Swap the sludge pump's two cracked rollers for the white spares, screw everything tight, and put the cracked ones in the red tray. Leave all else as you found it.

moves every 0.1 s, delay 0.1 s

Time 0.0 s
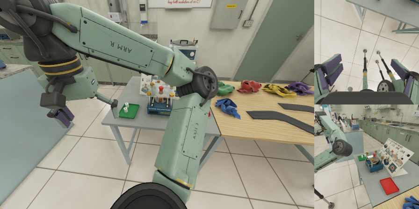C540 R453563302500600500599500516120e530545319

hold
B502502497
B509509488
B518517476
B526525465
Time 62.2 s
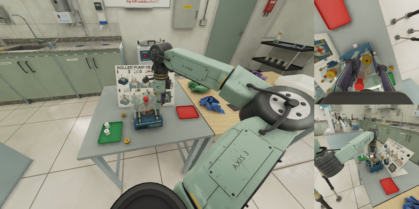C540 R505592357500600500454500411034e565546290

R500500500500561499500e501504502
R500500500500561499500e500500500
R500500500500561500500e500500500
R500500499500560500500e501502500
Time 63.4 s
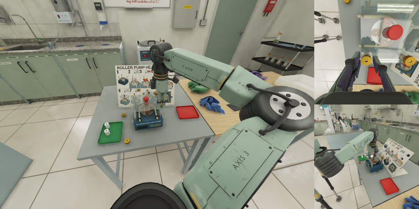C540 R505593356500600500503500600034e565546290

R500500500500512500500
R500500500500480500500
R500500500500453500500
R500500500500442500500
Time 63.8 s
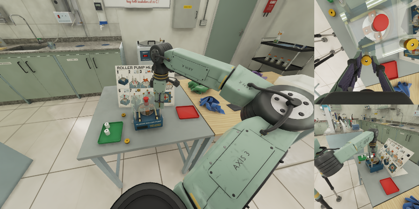C540 R505593356500600500503500600026e565548291

R500500500500440500492e503525512
R500500500500439500500
R500500500500439501500e501509504
R500500500500439501504e500497499
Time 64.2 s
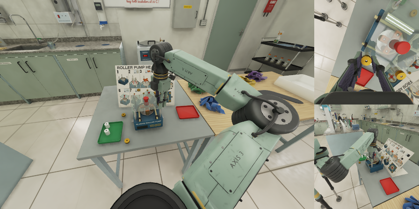C540 R505592356500600500424500565025e566556295

R500500501500439500500e500496498
R500500501500439500500e500499499
R500500501500439501500e500501500
R500500501500440501500e500500500
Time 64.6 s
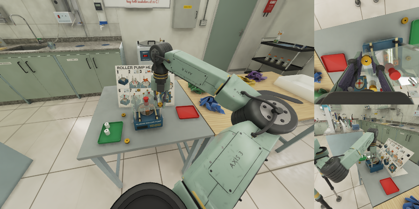C540 R505592356500600500402500481025e566555295

R500500501500440501500e500500500
R500500501500439501500e501502500
R499500501500440501500e500502501
R499500501500438501500e500501501
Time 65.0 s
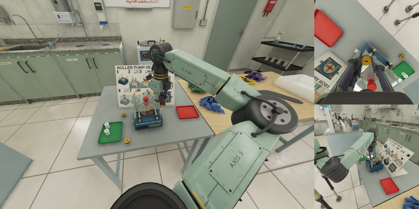C540 R505592356500600500453500412025e566555295

R499500501500438501500e500501501
R499500501500439501500e500498499
R499500501500440501500e500501500
R499500501500438501500e499499500
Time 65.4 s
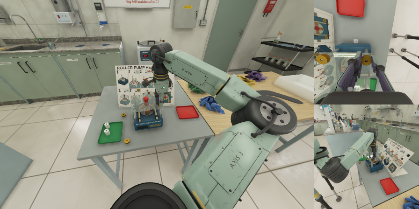C540 R505593356500600500541500409025e566555294

R499500501500440501500e499502502
R498500501500439501500e499499501
R498500500500443500500e499499501
R498500500500464500500
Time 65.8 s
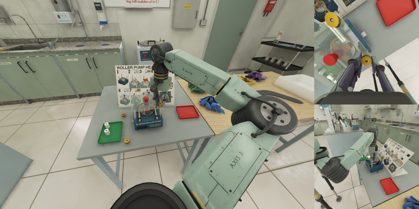C540 R505592356500600500597500474025e566555294

R499500500500487501510
R499500500500520501509
R499500500500547500500
R500500500499560499500
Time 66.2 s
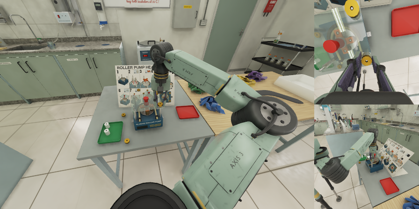C540 R505592356500600500596500474034e566553293

R500499500500560500500
R500500500500560500500e498488494
R500500499500561500500e499491495
R500500500500562500500e500498499
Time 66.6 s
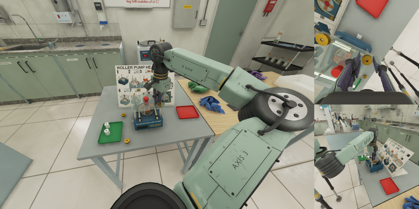C540 R505592356500600500541500409034e565547291

R500499500500561500500e501504501
R500500500500560500500e500502501
R500500500500560500500e500499499
R500500500500561500500e500498499
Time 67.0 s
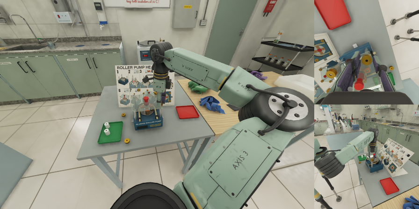C540 R505592356500600499453500412034e565547290

R500500500500560500500e501503501
R500500500500561499500e499497499
R499500500500560499500e499498500
R500500500500561500500e501504502
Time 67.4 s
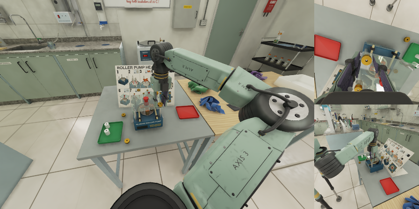C540 R505592356500600500402500482034e565546290

R500500500500560500500e501501499
R500500500500560500500e500499499
R500500500500560499500e500500500
R500500500500561499500e500501501
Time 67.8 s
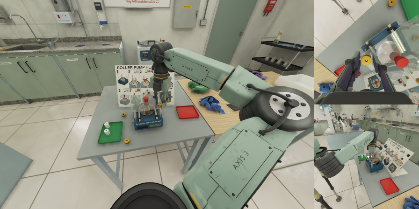C540 R505592356500600500424500565034e565547291

R500500500500561500500e500502501
R500500500500560500500e500499499
R500501500500558500485
R500500500500538500500
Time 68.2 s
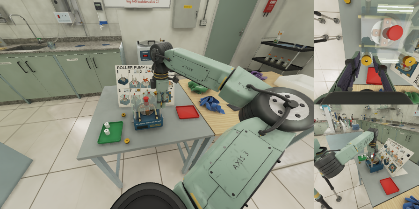C540 R505592356500600500504500600034e564545290

R500499500500515500500
R500500500500504500500
hold
R500500500500500500492
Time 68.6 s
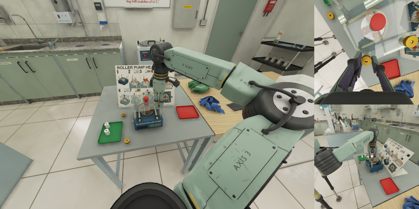C540 R505592356500600500527500596026e564543289

hold
R500500500500496500500
R500500500500475500500
R500500500499452500500e505521511
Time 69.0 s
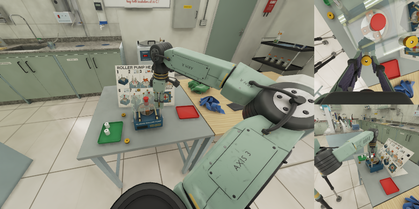C540 R505592357500600500521500598025e564545289

R500500500499441500500
R500500500500439500500
R500500500500440500500
R500500500500440500500e501509504
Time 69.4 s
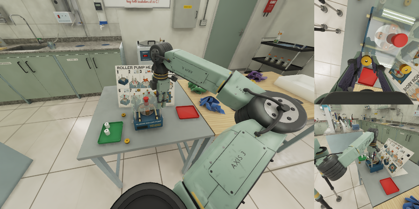C540 R505593356500600500440500580025e566555294

R500500500500440501500e500504502
R500500501500439501500e500499499
R500500501500439500500e500502501
R500500501501439501500e500499499
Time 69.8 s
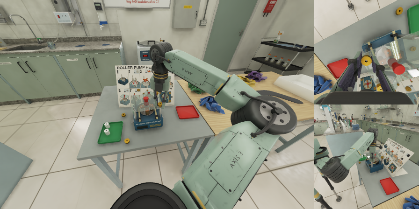C540 R505592356500600499400500503025e566555295

R500500501500440501500e501502500
R500500501501440501500e500499500
R500500501500439501500e500502501
R499500501500440501500e500500500
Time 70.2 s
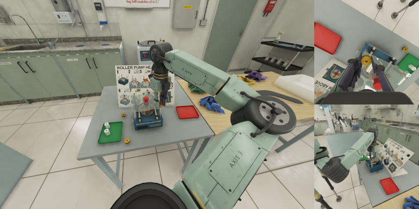C540 R505593356500600500435500424025e566556295

R499499501500439501500e500498499
R499499501500439501500e500498499
R499499501500439501500e500500500
R499500501500438501500e500500500
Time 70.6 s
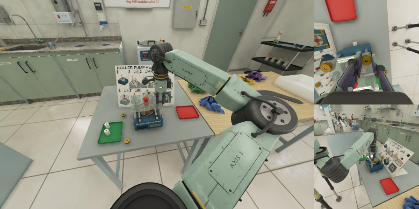C540 R505592356500600500519500402025e566555294

R499499501500439501500e500500500
R499499501500439501500e500502501
R498499501500439501500e500501501
R499499500500443501500e499498500
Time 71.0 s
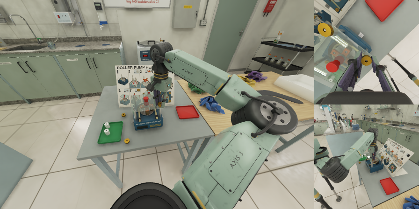C540 R505592356500600500589500454025e566556295

R499498500500463500500
R499496500500483500500
R499496500
hold
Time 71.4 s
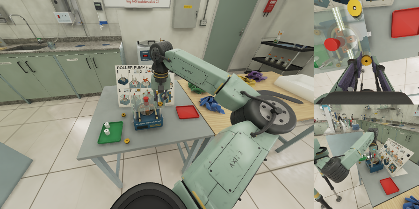C540 R505591356500600500600500498025e566555295

hold
hold
R500490500500504500500
R502483500500511500500
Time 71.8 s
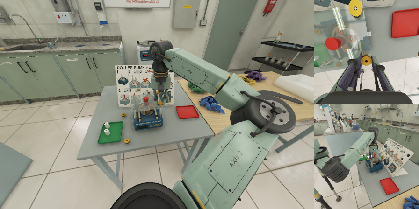C540 R505590356500600499600500496025e565554295

R511485502500529500500
R520495503500547500500e504482482
R526506504500557500500e506484479
R526514504500558500500e507488479
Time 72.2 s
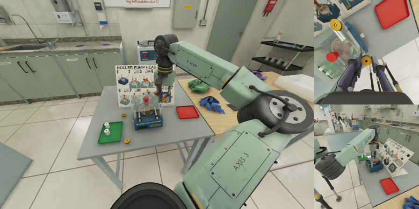C540 R512587357500600499580500440025e566548289

R523520504501558500500e508498485
R519523503500558499500e509507491
R516526502500557499500e507506493
R514527502500557500500e508511495
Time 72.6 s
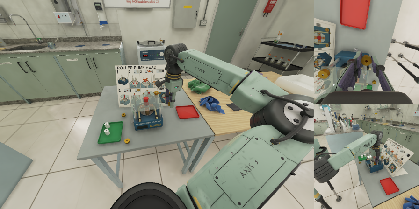C540 R521597359500600499507499400025e569548284

R512527501501557500500e508511495
R509529501500556500500e507514498
R508530501500558500500e506514499
R507530501500556500500e504508498
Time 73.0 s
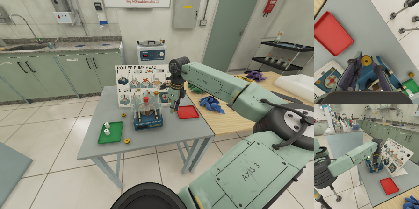C540 R525609359499600499430499429025e573554283

R505530501500551499500e502502498
R503531501500542499500
R502534501501526500500
R502535500
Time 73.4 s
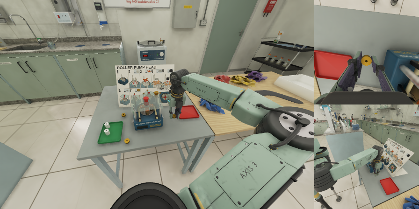C540 R527623360500600500402500481025e574556283

R501527499
R500518500500500500516
R500509500
R500504500
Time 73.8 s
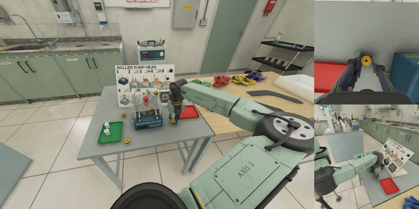C540 R527632360500600500402500482032e575560283

hold
hold
hold
R500490500
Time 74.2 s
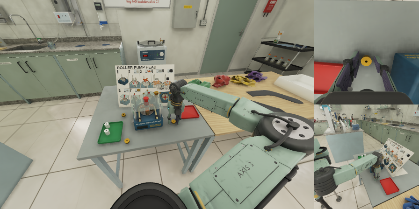C540 R527632360500600500402500482041e575560283

R500477500500503500500
R498461502500521500500e495482498
R496451503500540500500e494484501
R492446507499549500500e492490508
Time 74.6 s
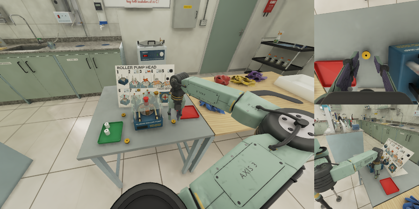C540 R527621360500600500400500503041e574556282

R488445511499552500500e486484513
R481448518500554500500e480484522
R475454523500552499500e474482527
R468463529499552500500e468488535
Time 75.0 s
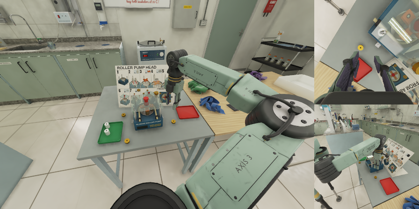C540 R519596367500600500437500578041e565548291

R463470533500553500500e463488537
R462483534500554499500e462490535
R466493530500551499500e466499532
R475503523501546500500e476503523
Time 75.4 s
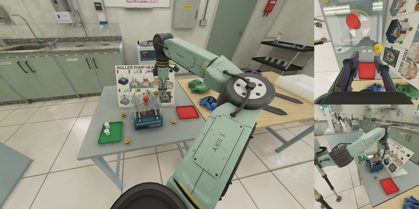C540 R504587381500600499510501599041e550545306

R485511515501538500500e487502512
R493513507501523500500
R497514502500508500478
R500511500
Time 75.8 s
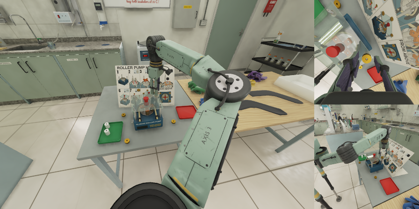C540 R500592385500600499545501589040e547546310

hold
R501501500
hold
hold
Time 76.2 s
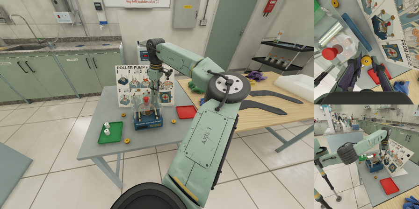C540 R500593385500600500545500589026e547546310

hold
R500500499500500500493
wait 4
R500500499500475500500
R500500499500450500500
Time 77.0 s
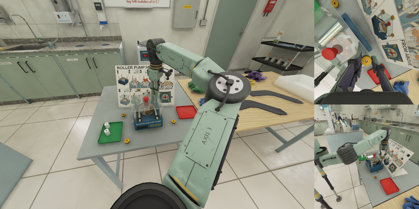C540 R500593385500600500542500591025e547547310

R500500499500439500500
R501500500500440500504
R501500500500439500500
R501500500500439500500
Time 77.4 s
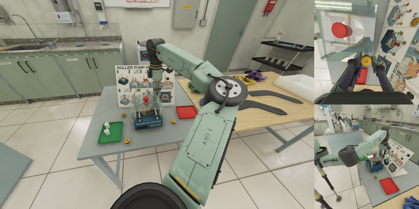C540 R500593385500600500457500590025e548552312

R501500500500439501500
R501500501500439501500
R501500501500440500500
R500500501501440500500
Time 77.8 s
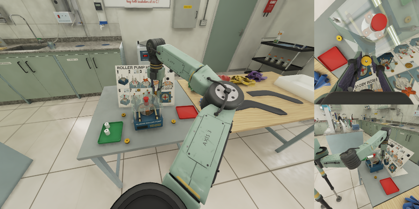C540 R500593385500600499403500522025e549556313

R500500501501439501500e501501500
R500500502500439501500
R500500502500439501500
R500500502500439501500e500499499
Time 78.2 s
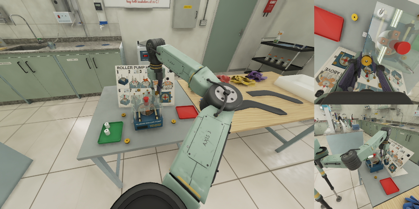C540 R500593385500600499422500438025e549558314

R500500502500439501500e500494497
R499500501500439501500
R499500501500440501500
R499500501500439501500e500499500
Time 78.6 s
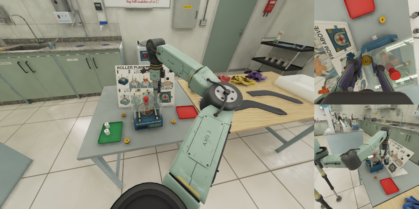C540 R500593385501600500500500400025e549557314

R499500501500440501500
R499500501500438501500
R499500501500438501500e499500501
R499500500500443501500e499493498
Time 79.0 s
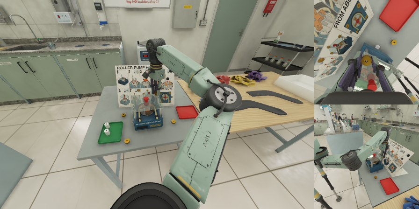C540 R500593385500600500578500438025e549557313

R499500500500463500500
R499500500500487500510
R499500500500520500509
R499500500500546500500
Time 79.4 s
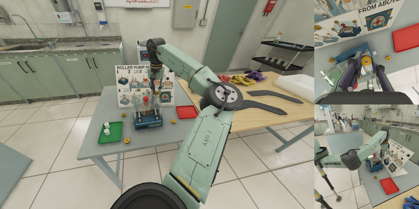C540 R500593385500600500596500472028e549556313

R500500500500558500500
R500500500500560500500
R500500500500561500500
R500500499500562500500e498485495
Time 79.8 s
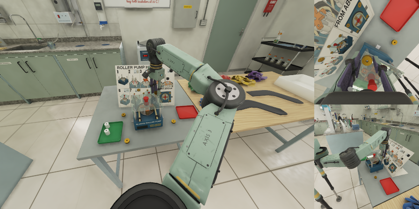C540 R500593385500600500544500410034e548552311

R501500500500562500500
R501499500500561500500
R500500500500560500500e499496498
R499500500500561500500e500499499
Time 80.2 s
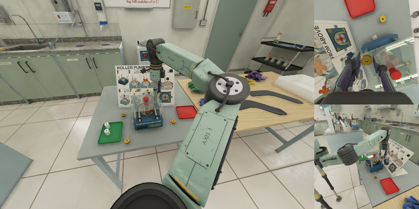C540 R500593385500600500467500406034e547547310

R500500500500562500500
R500499500500561500500e500501501
R500500500500560500500
R500501500500560500500e501504502
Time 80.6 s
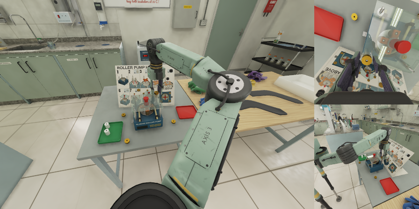C540 R500593385499600500402499479034e547546309

R500500500500560499500
R500500500500560499500e499498500
R500499500500561500500e500501501
R500500500500560500500
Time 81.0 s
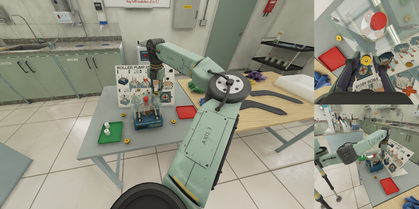C540 R500593385500600500422500563034e547547310

R500501500500560500500e500503502
R500500500500561500500
R500501500500560500500
R500499500500557499485
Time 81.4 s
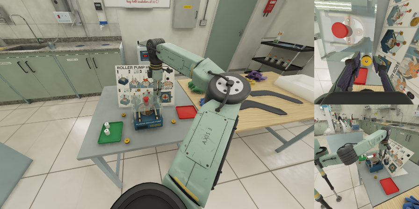C540 R500593385499600500489500599034e547547309

R500499500500538500500
R500500500500513500500
R500500500500479500500e503508503
R500500500500453500500
